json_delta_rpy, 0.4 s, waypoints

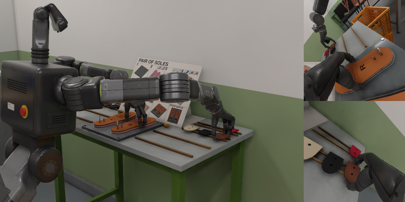R 616 -428 18, 0 0 -100, 100 -8 0, 64, tips 15 7 124, 23 87 125, 6 87 125, -10 40 66, -21 39 59. L 455 -64 38, 3 -1 -100, 0 100 -1, 85, tips 15 3 125, 24 -95 126, 6 -98 125, -11 -43 56, -22 -42 51. Base. Camera -690 -1274 582, 70 67 -26, 69 -72 -1

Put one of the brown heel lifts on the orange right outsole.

{"right": {"position": {"x": -0.2, "y": 0.3, "z": -0.1}, "rotation": {"roll": -0.3, "pitch": -0.1, "yaw": 0.5}, "grip": 0.50, "thumb": {"thumb_x": 0.5, "thumb_y": 10.4, "thumb_z": 0.0}, "index": {"index_x": 0.1, "index_y": -5.0, "index_z": 0.0}, "middle": {"middle_x": 0.0, "middle_y": -5.1, "middle_z": -0.9}, "ring": {"ring_x": 0.0, "ring_y": 0.0, "ring_z": -2.0}, "little": {"little_x": 0.3, "little_y": 0.8, "little_z": -0.6}}, "left": {"position": {"x": 10.7, "y": 33.9, "z": 48.9}, "rotation": {"roll": 0.3, "pitch": 0.2, "yaw": 7.1}, "grip": 0.78, "thumb": {"thumb_x": 0.2, "thumb_y": -5.5, "thumb_z": 0.2}, "index": {"index_x": -0.1, "index_y": 4.3, "index_z": -0.2}, "middle": {"middle_x": 0.0, "middle_y": 6.8, "middle_z": 0.2}, "ring": {"ring_x": 1.0, "ring_y": 2.9, "ring_z": 9.8}, "little": {"little_x": 1.0, "little_y": 2.9, "little_z": 7.9}}, "base": {"forward": -0.4, "left": -0.4, "turn_left": 0.0}}
